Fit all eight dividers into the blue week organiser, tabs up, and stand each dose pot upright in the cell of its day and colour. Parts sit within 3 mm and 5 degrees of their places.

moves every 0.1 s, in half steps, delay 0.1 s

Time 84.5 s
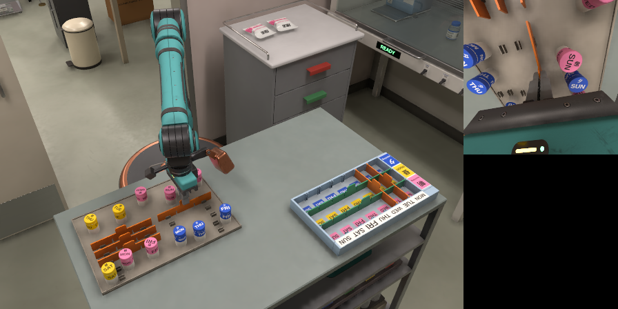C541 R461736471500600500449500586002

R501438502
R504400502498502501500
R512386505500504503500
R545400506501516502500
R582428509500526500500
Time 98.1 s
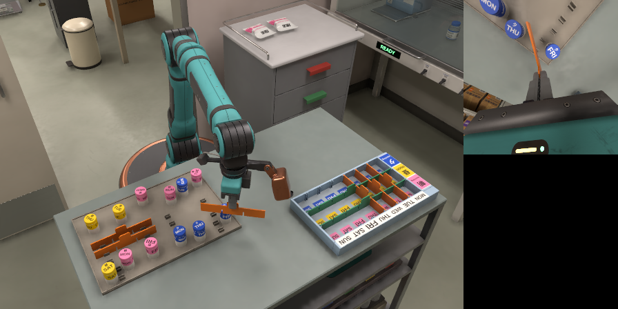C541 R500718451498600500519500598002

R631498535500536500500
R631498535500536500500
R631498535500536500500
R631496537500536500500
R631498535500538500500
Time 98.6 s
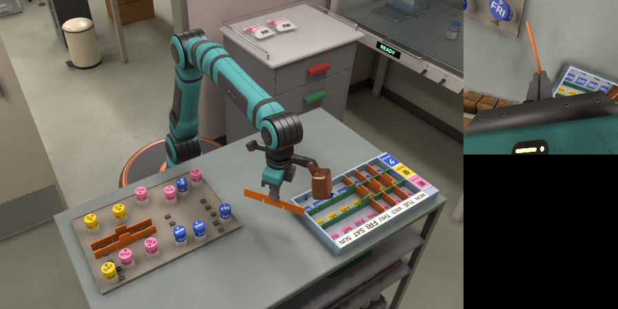C541 R532718459497600501548500588002

R631498535500538500500
R631498535500536500500
R631498535500536500500
R631500535502536499500
R631500535502536499500
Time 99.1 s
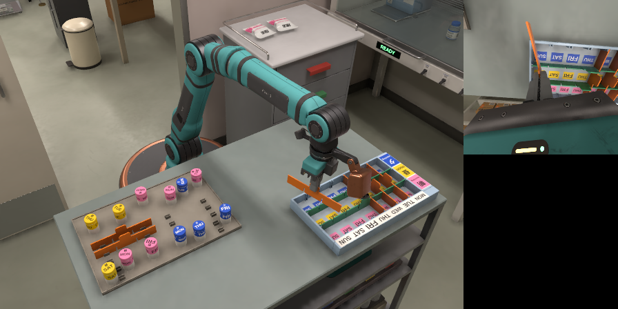C541 R558718466497600502568501573002

R628508534502536499500
R621518533500534500500
R595534526500526500500
R561542518500518500500
R528534510
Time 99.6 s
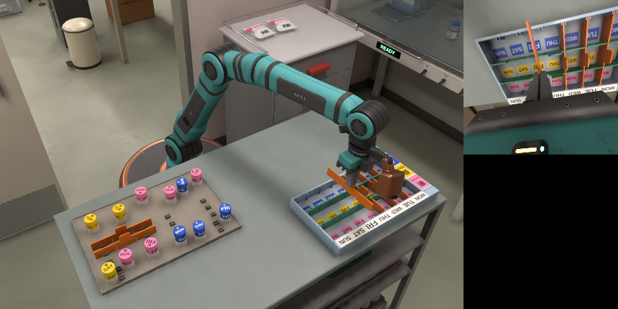C541 R584723472497600503584501554002

hold
hold
hold
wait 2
R496496498
hold
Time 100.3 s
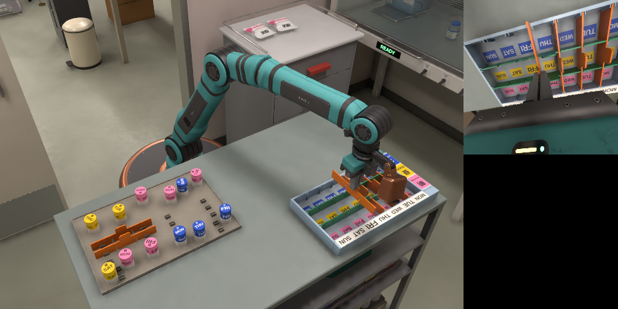C541 R586726473498600503586500552002

hold
R497498500
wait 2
R498502501
R500508500
R500512497
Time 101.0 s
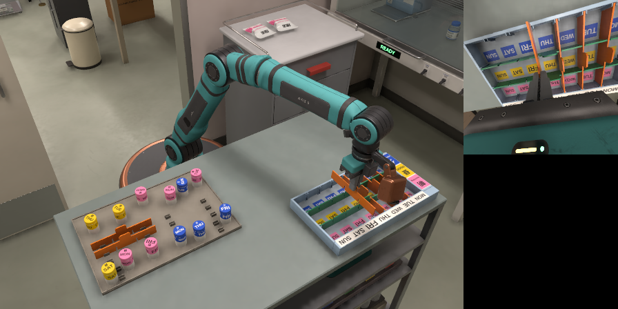C541 R586727473498600503586500552002

R500512497
R500510497
R500508497
R499508498499500498500
R498512501497500497500
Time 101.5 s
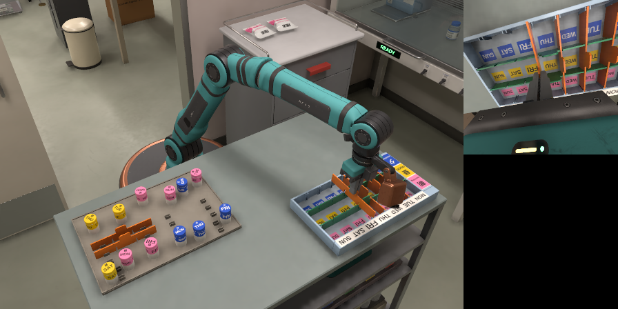C541 R587730472497600504586500552002

R497516503493500495500
R495522504
R497524503495500497500
R497526503
R498518501
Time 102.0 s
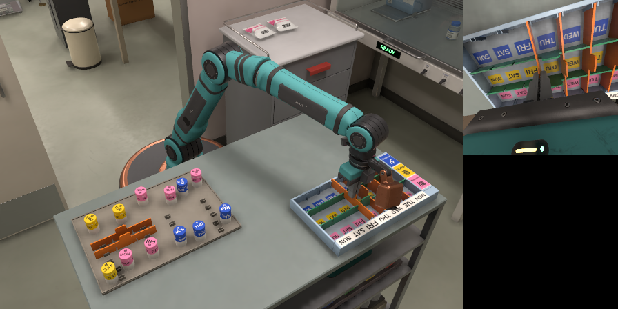C541 R586734472500600500586500552002

hold
hold
hold
R498498501500500500518
hold
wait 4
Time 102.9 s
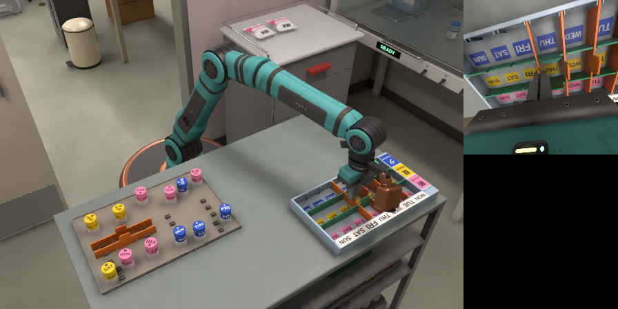C541 R586736472500600500586500552014

hold
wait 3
R492470499500498500500
R479444497500494500500
R444434490500486500500
R410448485500476500500
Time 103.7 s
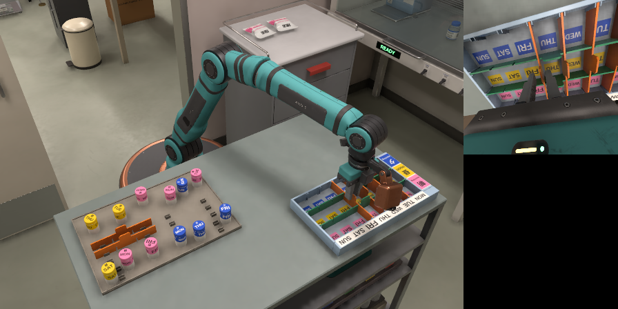C541 R585731472500600500585500553020

R384470479500470500500
R373486476500466500500
R370494475500466500500
R370498475500466500500
R371498477500466500500
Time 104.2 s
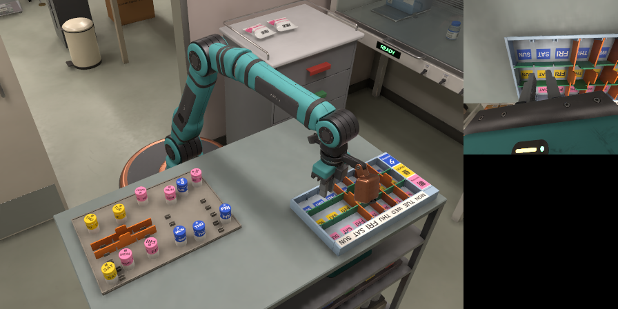C541 R562726467500600500572500570020

R371498477500464500500
R371496477500464500500
R370496475498466501500
R371498477498466501500
R371498477498466501500
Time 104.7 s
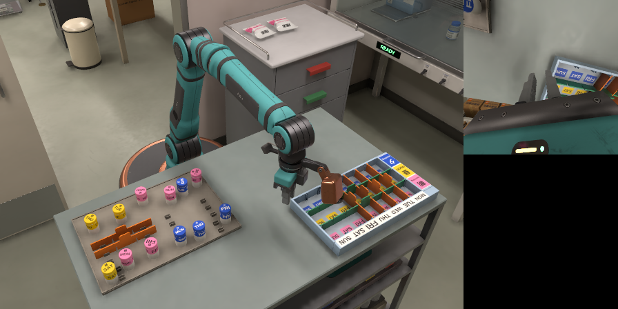C541 R531726461501600500548500588020

R371498477501466502500
R371496477501466502500
R371496477500466500500
R373496478498464501500
R373496478498464501500
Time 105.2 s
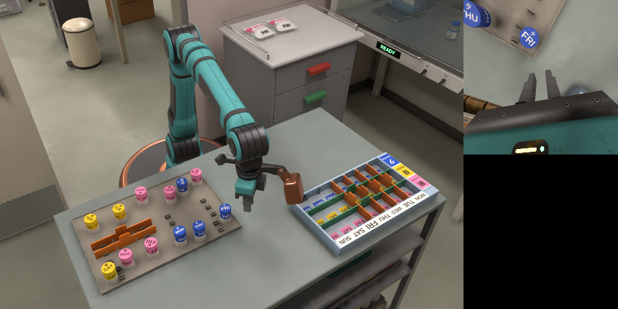C541 R503726455501600500523500597020

R373498478500466503500
R371498477500466500500
R371498477500466500500
R373496478498466501500
R373496478500466503500
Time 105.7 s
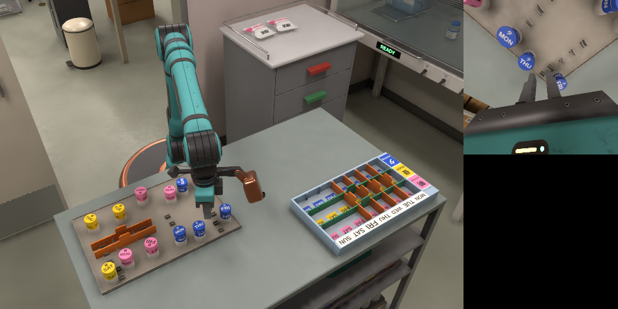C541 R474726449501600500496500600020

R373496478500466503500
R373498476500466500500
R374498477500466500500
R373498478498466501500
R373498478500466503500
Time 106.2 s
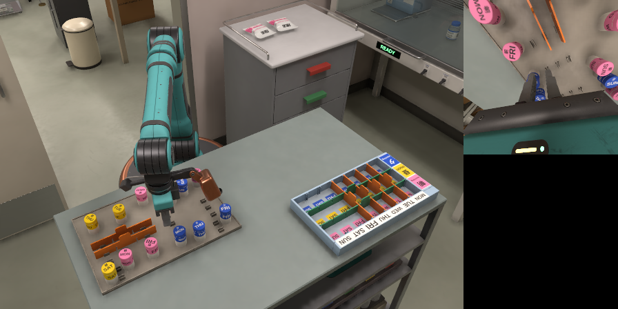C541 R449726444501600500473500596020

R375500479500466503500
R396508481501472502500
R424514486500480500500
R461512494498488501500
R484504500
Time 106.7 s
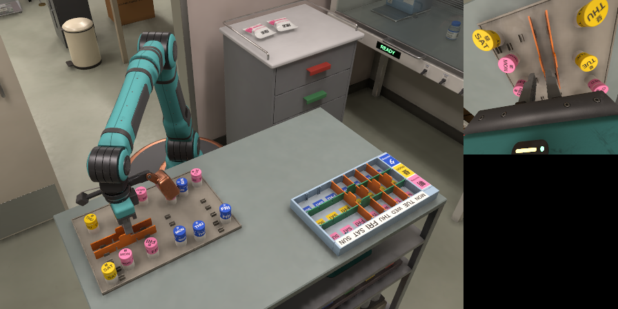C541 R423728439501600500450500587020

hold
R500496503
hold
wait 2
R503496503
R504496505
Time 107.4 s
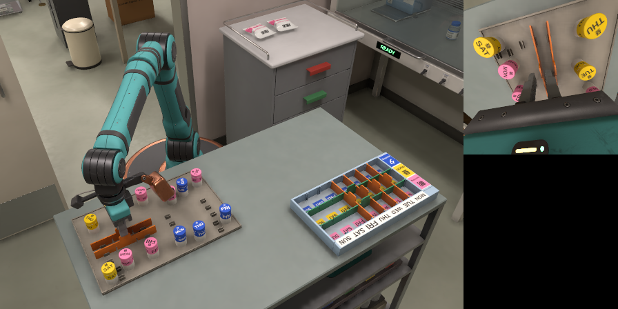C541 R422729439500600500449500586020

hold
hold
hold
R500520503
R501540504
R501546504
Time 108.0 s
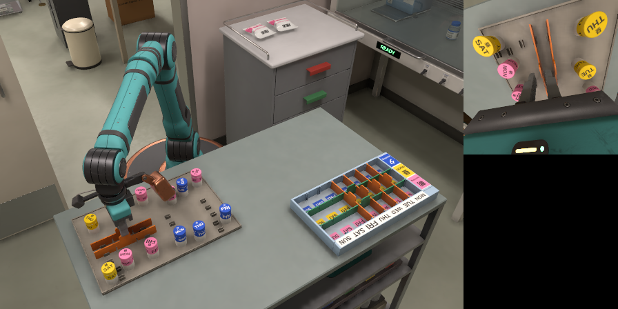C541 R422729439500600500449500586020

R503532503
hold
hold
R500498503
R500496503500500500480
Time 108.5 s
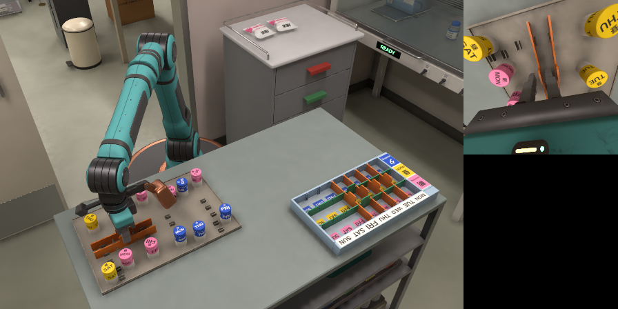C541 R423736439500600500449500586020

hold
hold
hold
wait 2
R501466504
R508436503500502500500
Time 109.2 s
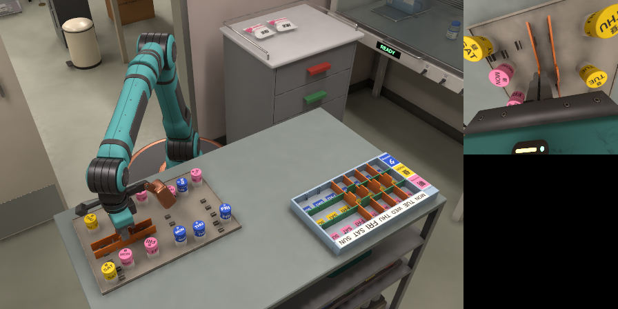C541 R422736439500600500449500586002

R535412510500510500500
R567414513500520500500
R602436520500530500500
R620462523498536501500
R630484525498538501500
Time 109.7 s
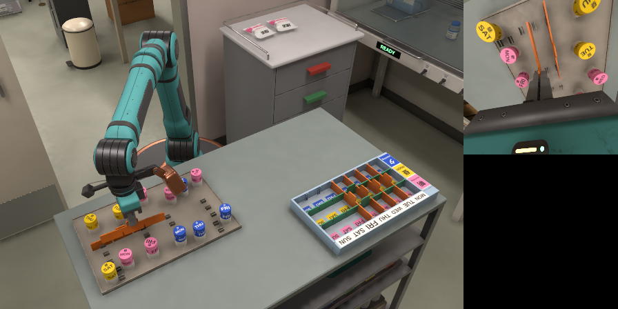C541 R435721441500600500461500592002

R633492525498538501500
R633496525500538500500
R633498525500538500500
R633498525500538500500
R633498525499538498500
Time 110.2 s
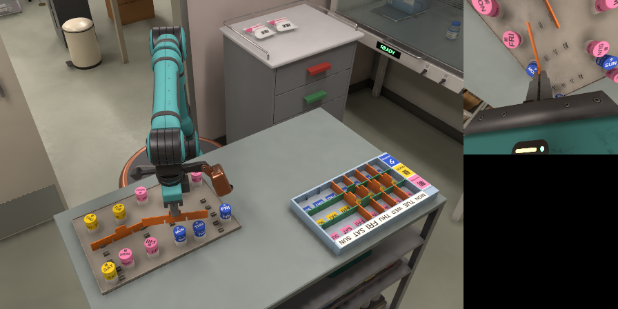C541 R461720446498600500486500599002

R633496525499538498500
R633498525499538498500
R633496525500538500500
R634498526500538500500
R634498526500538500500
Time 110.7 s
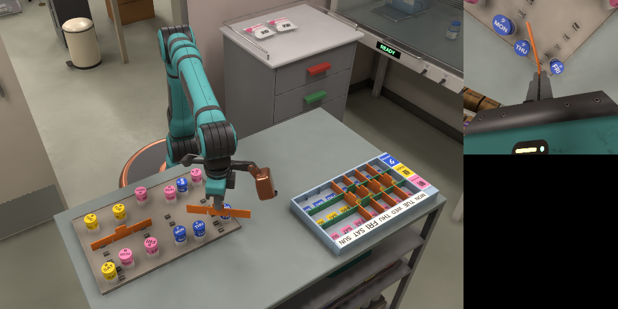C541 R493720452498600500519500598002

R634498526500540500500
R633496525500540500500
R633496525500538500500
R633498525500538500500
R634498526500538500500
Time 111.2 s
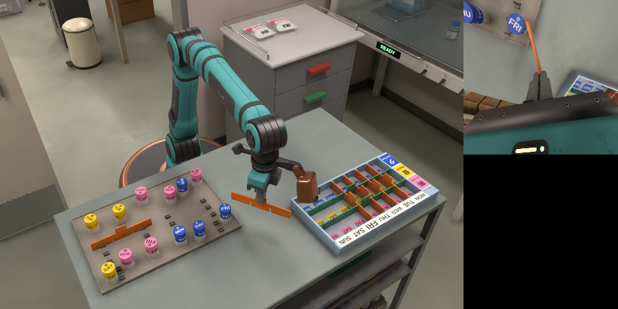C541 R520720456497600501545500589002

R633498528500538500500
R633498525500538500500
R633496525500538500500
R633498525502540499500
R631504526502538499500
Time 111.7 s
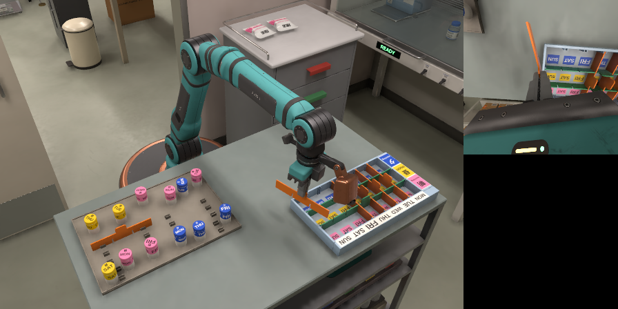C541 R549720462497600502569501573002

R624514524502536499500
R599528520500528500500
R567538513500520500500
R533530508
hold
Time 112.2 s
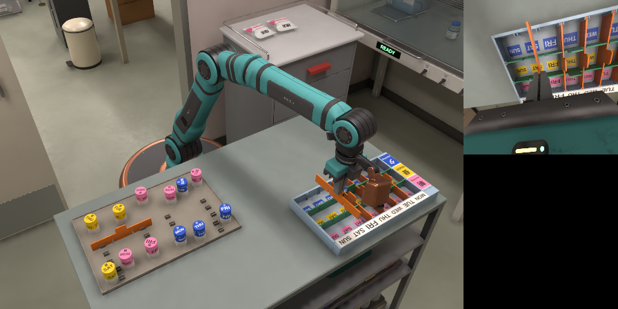C541 R575725466497600503585501553002

hold
hold
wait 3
R496498501
R494498500
hold
